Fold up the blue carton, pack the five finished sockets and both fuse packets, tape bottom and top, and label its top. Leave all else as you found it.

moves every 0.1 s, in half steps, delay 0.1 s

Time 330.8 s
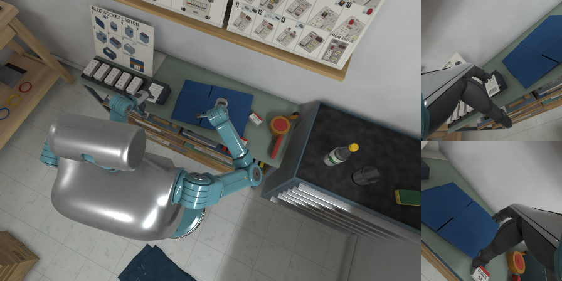C570 R513752373500600500526500596096t515488623i521606624m504606625e542739296 L425751382500600500474500404096t515512623i521394624m504394625e384758329

hold
R505504497t500506501i500494501m500494500
R516512492500502500500t500511501i500489501m500488500
R531526481500506500500t500511501i500488501m500488500
R548540470500508500500t500512500i500488500m500488500
R560552463500510500500t500503500i500499500m500499500
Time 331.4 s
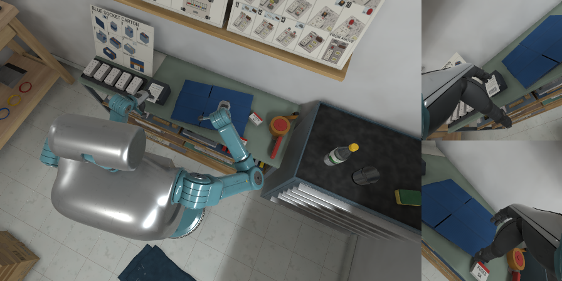C570 R517755371500600500529500596080t515499624i521593626m504594625e543739292 L424751382500600500474500404096t515512623i521394624m504394625e384758329

R568560461500510500500t500509500i500495500m500497500
R570564461500510500500t500503500i500498500m500497500
R567568460500510500500t500505500i500496500m500495500
R562568463500510500500i500497500m500495500
R555566466500510500500t500510500i500495500m500497500
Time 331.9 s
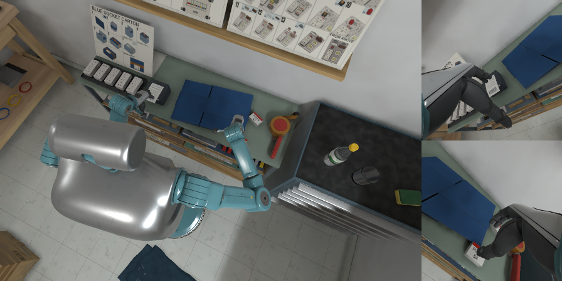C570 R535772361500600500537500593065t515507624i521587626m504588625e548736271 L425751382500600500474500404096t515512623i521394624m504394625e384758329

R543556475t501520498i500488499m500494499
R531540481499504498500t500502500i500499500m500498500
R518520491t500492500i500504500m500501500
R507508496500502500500i500506500m500502500
R500502500m500501500
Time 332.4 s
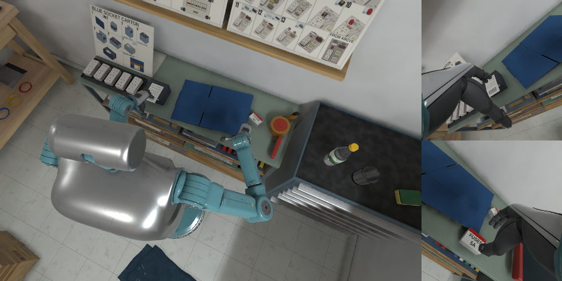C570 R543782355500600500541500591057t515512624i521584626m504585625e549735262 L425751382500600500474500404096t515512623i521394624m504394625e384758329

hold
hold
R502522499500498500500
R505548497500494500500
R507572496
R505580497502496499500
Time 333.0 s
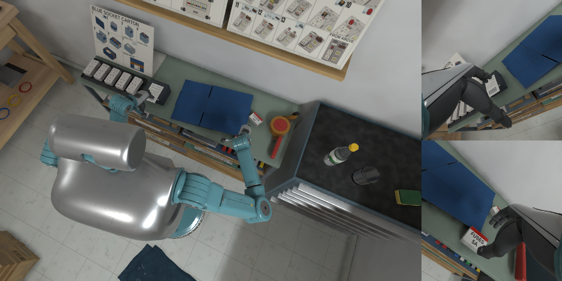C570 R543787355500600500540501592062t515508624i521585625m504585625e548736261 L425751382500600500474500404096t515512623i521394624m504394625e384758329

R501568497
R500542500
R500520500
hold
hold
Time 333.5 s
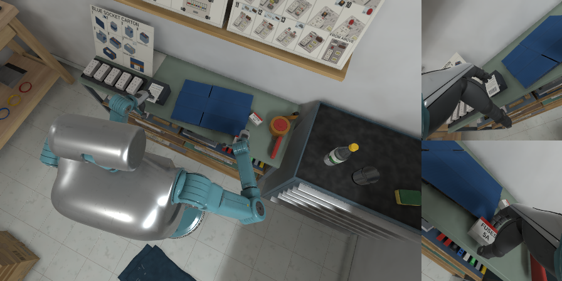C570 R544801355500600500538500592062t515508624i521585625m504585625e543740261 L425751382500600500474500404096t515512623i521394624m504394625e384758329

hold
Rt500507500i500494500m500495500
Rt500512500i500488500m500489500
Rt500513500i500488500m500488500
Rt500511500i500488500m500488500
Rt500500499i500499500m500501500
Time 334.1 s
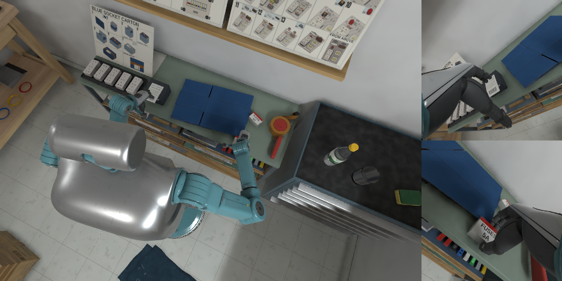C570 R544801355500600500538500592042t515518625i521575626m504575625e543740260 L425751382500600500474500404096t515512623i521394624m504394625e384758329

Rt500506499i500497499m500501499
Rt501513497i500494498m500500498
Rt501513498i500493499m500497499
Rt501514497i499490498m500494499
Rt501513498
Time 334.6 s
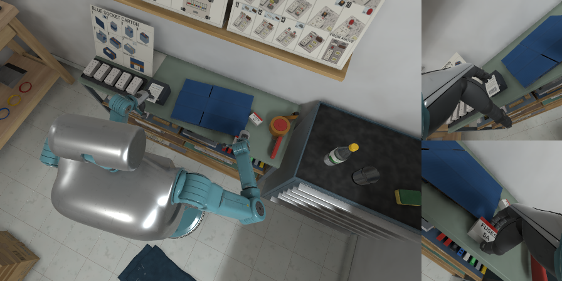C570 R544801355500600500538500592041t515520624i521575625m504575625e543740260 L425751382500600500474500404096t515512623i521394624m504394625e384758329

Ri499489498
hold
R501494502
R503486501
R515472508
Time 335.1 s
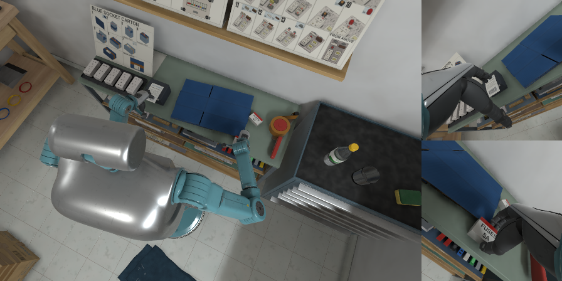C570 R544800355500600500538500592040t515519624i521574625m504574625e543740261 L425751382500600500474500404096t515512623i521394624m504394625e384758329

R538462516
R562466528
R580484535
R580506535
R564528527
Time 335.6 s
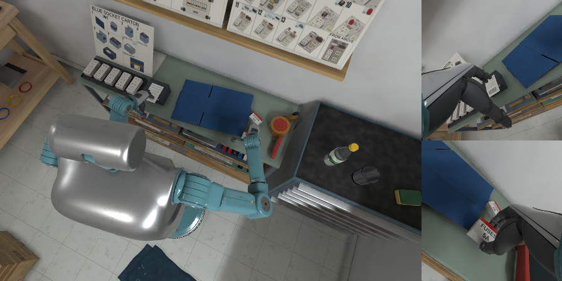C570 R558794361500600500538500592040t515519624i521574625m504574625e549736265 L425751382500600500474500404096t515512623i521394624m504394625e384758329

R539536518
R518530508
R504518503
R500506500
hold
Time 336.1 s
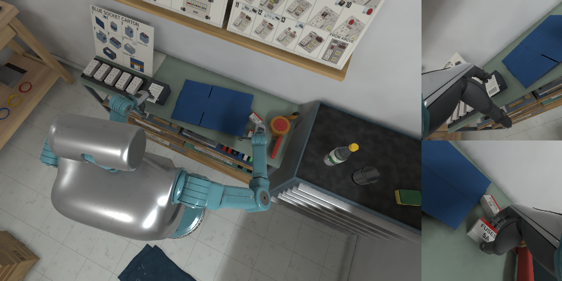C570 R565801364500600500538500592040t515519624i521574625m504574625e548737271 L425751382500600500474500404096t515512623i521394624m504394625e384758329

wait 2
Rt501507499i500495500m500498500
Rt500499500i500499500m500499500
Ri500501500m500501500
Rt500499500i500502500m500502500
Rt500499500i500503500m500503500
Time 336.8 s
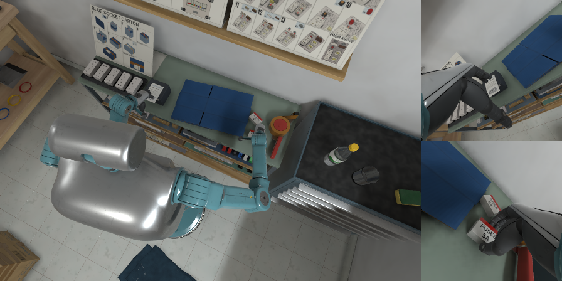C570 R565801364500600500538500592043t515517624i521575625m504575625e548737271 L425751382500600500474500404096t515512623i521394624m504394625e384758329

Rt500498500i500503500m500503500
Rt500492500i500508500m500508500
Rt500492500m500508500
Ri500506500
hold
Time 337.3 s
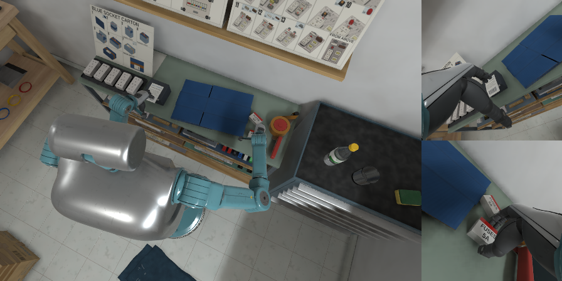C570 R565801364500600500538500592059t515510624i521584625m504584625e548737271 L425751382500600500474500404096t515512623i521394624m504394625e384758329

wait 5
R500498500
R500492500
R500484500
R500464500 L507496501
R498440501 L522488504502502499500
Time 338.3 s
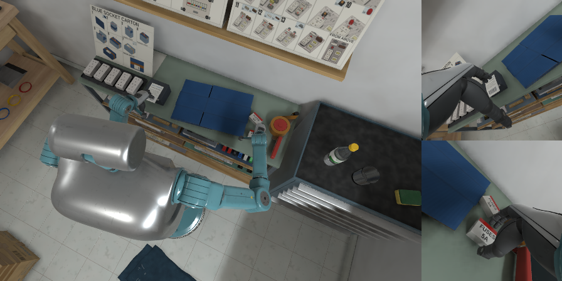C570 R565799364500600500538500592062t515508624i521585625m504585625e549736271 L425751382500600500474500404096t515512623i521394624m504394625e384758329

R484432508498492501500 L548480501506504499500e523490517
R464442522498480501500 L575476492510508497500e516484534
R437464538500466500500 L594488477512512496500e513486529
R410492553500452500500 L604508460512514493500e511494512
R395508563500442500500 L598538450510516493500e498504492
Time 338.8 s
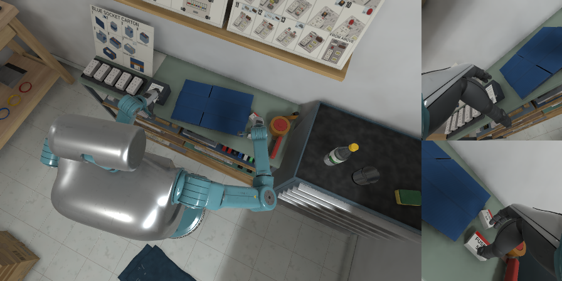C570 R558785368500600500526500597062t515508624i521585625m504585625e552732272 L439747381501600506469506405096t515512623i521394624m504394625e389755335

R390514566500440500500 L583568442506516494500e486516469
R386516568501440502500 L562592442503514496500e474524451
R386516568501438502500 L541608442501512497500
R388516567500438500500 L521618446499510498500
R388516567500438500500 L505624450498510501500
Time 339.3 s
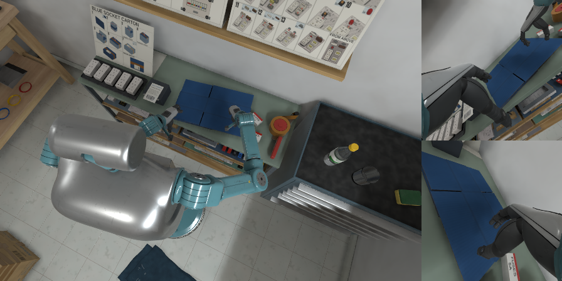C570 R530789385500600500473500596062t515508624i521585625m504585625e545737292 L459765367506599511458512410096t515512623i521394624m504394625e385759327

R390516566500440500500 L494622455496508502500
R395514563503444501500 L486616462496506502500e449506468
R414512551503454501500 L485596472496504502500
R439508535500466500500 L486568482
R466504521500480500500 L493538490497502499500
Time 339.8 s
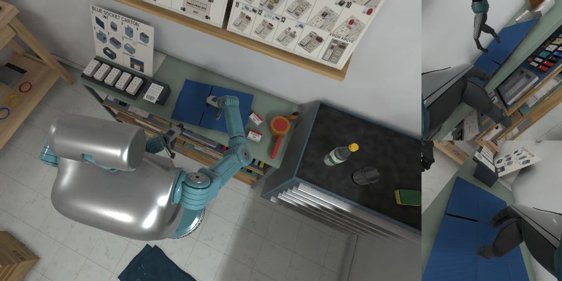C570 R503793401500600500430500571062t515508624i521585625m504585625e529736316 L457794356504600509452510413096t515512623i521394624m504394625e373762316

R487502509 L497516495
hold
L500500500
hold
R500500500
Lt517491502i501493497m500497500
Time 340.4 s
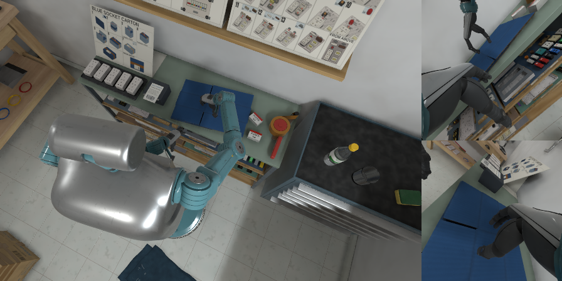C570 R498793404500600500424500565062t515508624i521585625m504585625e525735321 L456799355505600507451509413096t515512623i521394624m504394625e371762315

Lt548461497i502480490m500484497
Lt559431479i504471482m500471491
Lt537412459i505469476m500463482
Lt499421455m500470481
Lt481450470m500485488
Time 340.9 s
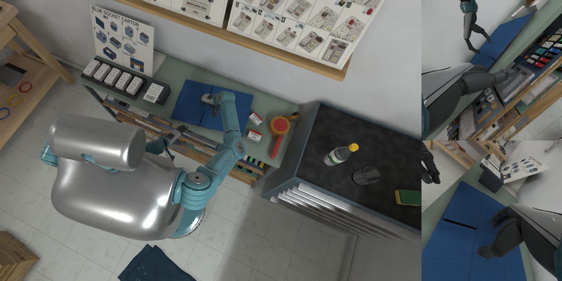C570 R498793404500600500424500565062t515508624i521585625m504585625e525735321 L456799355505600507451509413058t579434597i526363604m504358613e371762315

Lt482476486m500493493
Lt489491495i500498497
Lt494496498i500499499
Rt516509501i501510499m500504501 Lt496498499i500498497
Rt542529495i502523496m500519501 Li500499498
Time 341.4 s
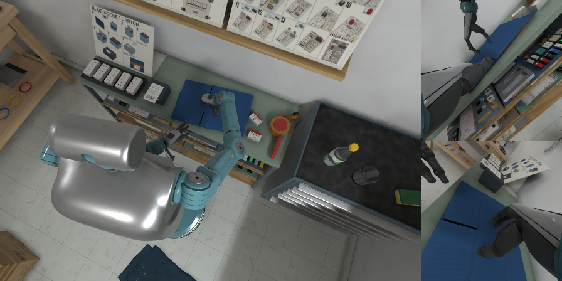C570 R498793404500600500424500565062t515508624i521586625m504585625e525735321 L456799355505600507451509413029t557397574i527358599m504347602e371762315

Rt554553479i504543483m500543495
Rt538569461i505543477m500552485 Li500499499
Rt499571454i504531479m501541482 Li500499499
Rt484547467m501521486 Li500499498
Rt484521486i501507493m500510491 Li500498497
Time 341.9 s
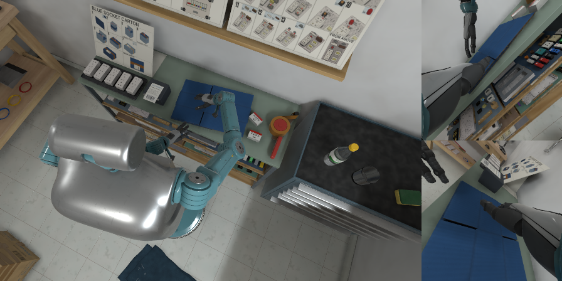C570 R498793404500600500424500565034t570592581i526638602m504644611e525735321 L456799355505600507451509413029t555396574i526359600m504346602e371762315

Rt491506498i500504496m500508492
B500499500
B497491500
B493477500
Rt500500499 B489463499
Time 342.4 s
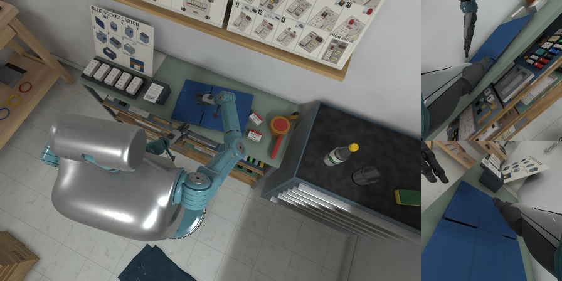C570 R500793403500600500424500565030t556604575i527644597m504653602e526735320 L458799354505600507451509413030t555396574i527357597m504346602e372762314

B487456499
B487459499
B491470499
B496486500
hold
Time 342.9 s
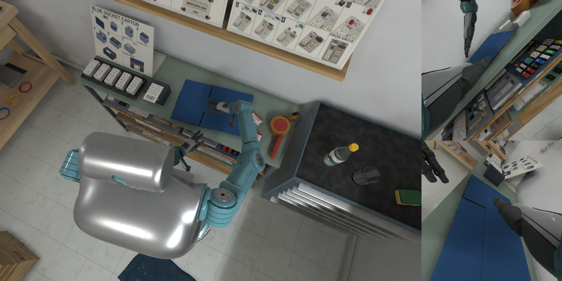C570 R519793391499600500424499565030t556604574i527644597m504654602e544735309 L477799342504600508451509413030t555396574i527357597m504346602e390762303

hold
hold
hold
hold
hold
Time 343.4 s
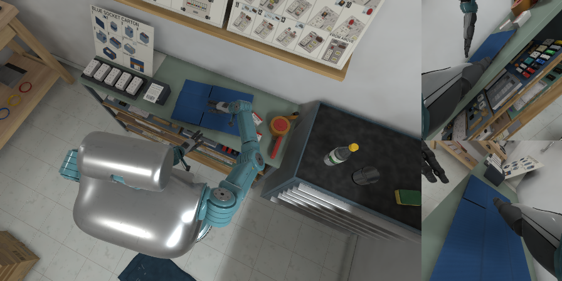C570 R518793392500600500424500565030t556604574i527644597m504654602e544735309 L476799343505600508451509413030t555396574i527357597m504346602e390762303

hold
R500514500 L502512504505500497500
R499530498 L503528510511500494500
R499550498 L503546519518500491500
R499560498 L503554523521500489500
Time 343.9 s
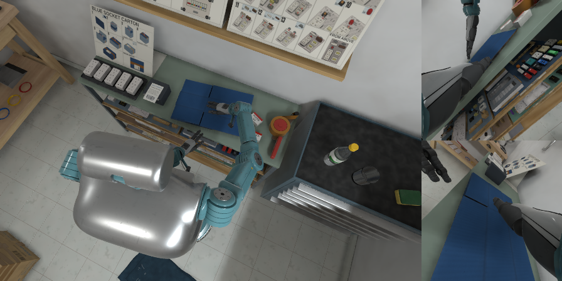C570 R518797392500600500424500565030t556604574i527644597m504654602e543735309 L476803345507599513451514414030t555396574i527357597m504346602e389762302

R499556498 L505550522518502491500
R499544498 L505538518
R500530500499502498500 L505524513503500496500
R500522500m500499500 L503516510
Ri500500499m500497503 L501508506502500499500
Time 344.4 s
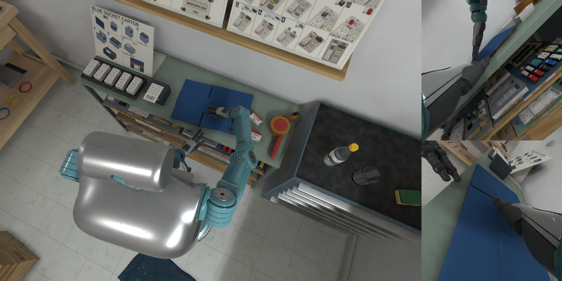C570 R518808392499600501424499565032t556604574i527644597m505657598e537736311 L478813349513597522452526416030t555396574i527357597m504346602e389762301

Rm499496505
Ri500499501m499497504
hold
R499508498495500496500m498495506
R499510498i500498502 L501502502
R501514497i500498503m498494507 L502506504
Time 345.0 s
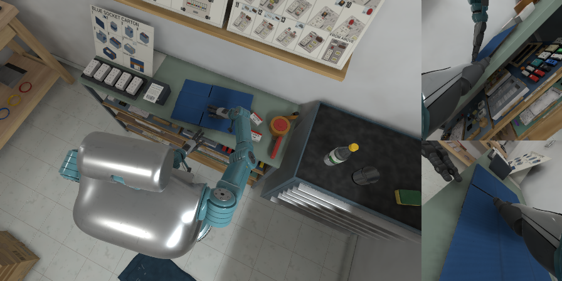C570 R518809392498600502424497565032t556604574i527644595m505657597e537737311 L478814350513596523452526416030t555396574i527357597m504346602e389762301

R501520497m498494507 L502510508
R501524497i500498503m498494508 L501512511
R499524498 L503512514
R498524496i500496504m498492510 L505508518
Rm497490512 L505504522
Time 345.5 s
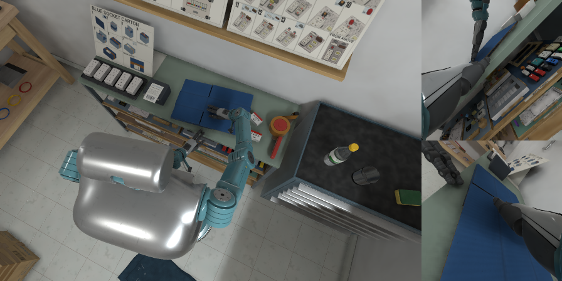C570 R518810392496600504424494565033t556604574i527646594m505658596e536737312 L479816352513596523452526416030t555396574i527357597m504346602e390762302

R500520496i499496505m497489513 L506500524
Ri499496505m497488513 L505496522e506498520
Ri499495505m497488514 L506494520
Ri500495505m498487515 L506492524m500499498
Ri501495505m499486515 L508494532m500499498
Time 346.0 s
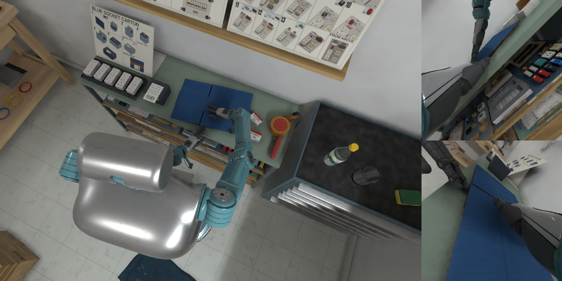C570 R517810393496600505425494565032t556604574i525645595m503657597e536737312 L480815356513596523452527416029t555396574i527357597m505349605e392762306

Rm501484517 L508498536m499498497
Ri503495506m502483517 L508506536m498496495
Ri504495506m503483517 L505514531m496493493
Rm506483517 L504518525m495493492
Ri505495505m509483517 L501516520m495493493
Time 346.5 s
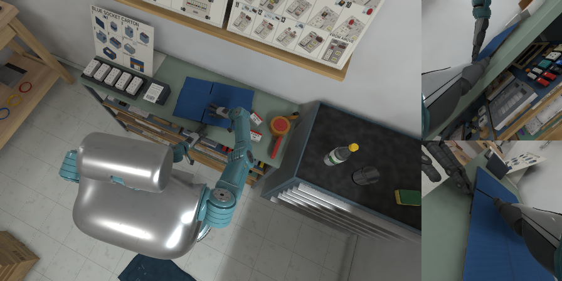C570 R517809394496600505426494567031t556604574i524643597m494656598e535736312 L482816362514596525452529417028t555396574i527357597m508349604e394761309

Rm511482518 L500510518m494495494
Ri504496505m511482518 L502504508m495497496
Ri504496505m511482518 Lm496500499
Ri503496504m512481518 Lm497502502
Ri503495505m512480518
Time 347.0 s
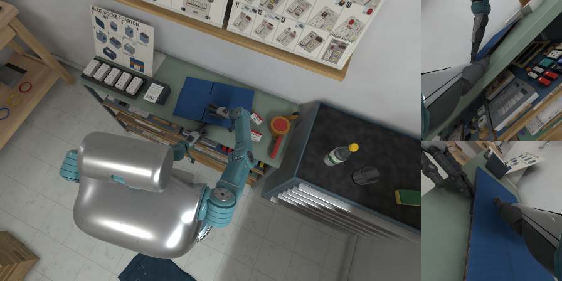C570 R518809394496600505426493567030t556604574i527643597m497655599e536737312 L482817364514596524452528417031t555396574i527357597m503344600e396761310

Ri502496504m513480518 L499500503m498500498
Rm513480518 L499496503498500501500m498503502
Ri502497503m514480518 L505494509498498501500m499499497
Ri501497503m514479519 L511492517m499502500
Rm515479519 L515492524498496501500m499497494
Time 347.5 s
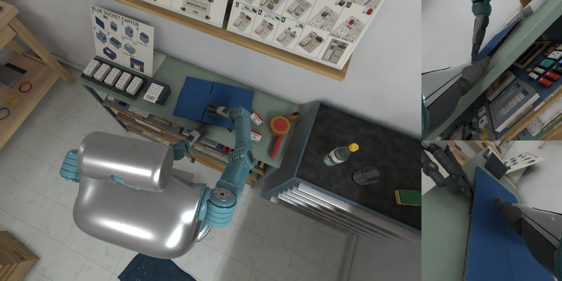C570 R518809394496600506427493568030t556604574i528642598m499654600e536737312 L483816365513596524452528417029t555396574i527357597m503348604e396761310

Ri500498502m515478519 L517494527497496499500
Rm516478519 L514502526496496500500m500495492
Ri499498502m516477519 L511506521m500494492
Rm517477519 L508508514m500493491
Rm517476519 L504508512m500494492
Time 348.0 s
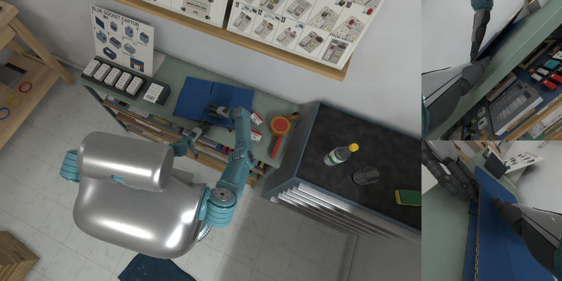C570 R518809394496600506427493568030t556604574i529642598m501655600e536737312 L485817369512597523454526415030t555396574i527356596m503346599e401760313

Ri498499501m517476519 L503506510m501499499
Rm517476519 Lm501500501
Ri498499501m517476519 Lm500501502
Ri498499501 Li500503503m500501502
Ri498499501 L502502504i500503504m500501502
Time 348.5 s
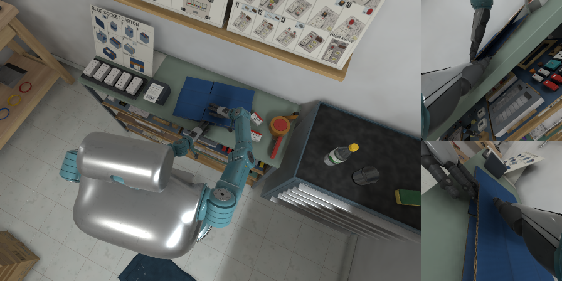C570 R518809394496600506427493568029t556604574i527642598m504654601e536737312 L486817370513596524454527415032t555396574i527355595m504344598e401760313

R498522479488490490500m516475519 Lm500501502
R498508479489492492500 Lm500502503
R498490476493496495500 Lm500501501
R503472476498502496500i500502499m511477517 L501502502i500503503m500502502
R518466461499510498500i500501499m506481513 L501500502496500505500m500502503
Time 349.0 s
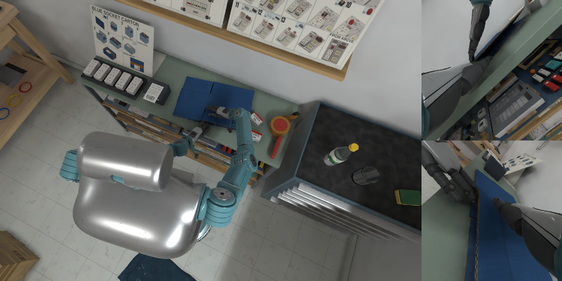C570 R517806392495600506428492569023t556604574i527641599m516643611e539739309 L486817370514596524454528415031t555396574i527356596m504345599e401760313

R533470439501518502500i499501499m502487508 L500498500492500506500m500502502
R546480416504526503500m499495503 L500496500489500506500m500502503
R551486405505532504500m498501500 L499496498488500507500m500503504
R554488401505534504500m497504498 L499494498488500507500
R555488403505534504500t499500501m496506497 L499494498488500507500e501494520
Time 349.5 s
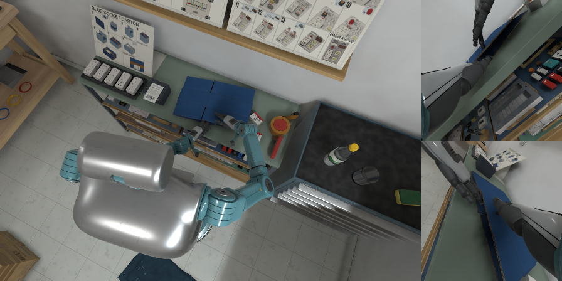C570 R527800374494599511444487582019t556604574i527643597m517631620e554744284 L485816370510598519454522414031t555396574i527357597m504345600e401759314

R553492404505530504500m493513491 L498494501488500507500i499502503m500504504
R552504406503524505500m492515489 L499492503486500508500i499502502
R554520410502516504500m492512490 L500490504482500509500m500504504
R555536416m494508492 L502488508481500510500
R549548431m496506493 L502490508481500510500i500500501m500504505
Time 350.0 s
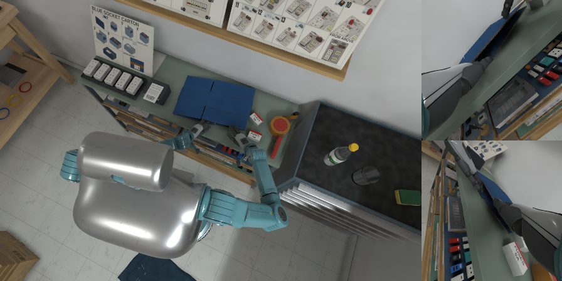C570 R541801350494598516464482592027t555604575i527643597m507649607e565740255 L485812370505599509453511412029t555396574i526358598m504346600e402758318

R539552450 L502494508484500508500i500501501
R526546472 L500498504488500507500i499500500m500505505
R516536492 Li500501501
R506524503 Li500499499m500505506
Li500499499m500506506
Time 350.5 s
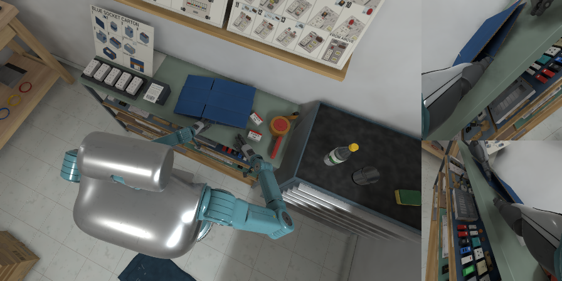C570 R549812341494598516464482592030t555604575i526643597m504653602e568735249 L485810371501600502453502412030t555396574i526358599m504345600e405756322

Li500499498m500506507
hold
Lm500506507
R500500504
R500500513 Lm500507507
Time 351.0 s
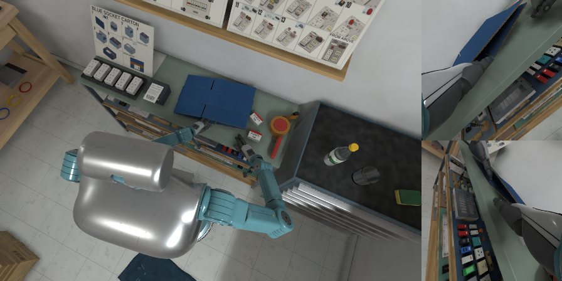C570 R549813341494598516464483592030t555604575i526643597m504654602e567736250 L486810371501600502453502412030t555396574i526357597m505346601e405756322

R502500526
R506500545
R508502557 Lm499507507
R507500564
R506498562 L497508499498500501500m499507508
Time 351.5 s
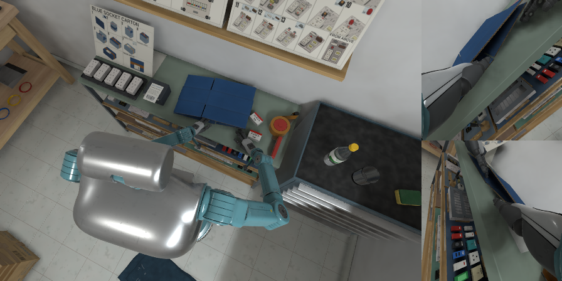C570 R550813351494599516464483592030t555604575i526643597m504653602e565739257 L486810371501600502453502412030t555396574i526357597m504346601e405756322

R504484554503496501500 L498516501505500497500
R500468543503492501500 L499526503512500493500
R494450531504490500500 L501534506519500490500m501507507
R484436522505488502500m501501499 L502536508523500488500m502507508
R477432517505488502500 L503532505519500490500m503507508
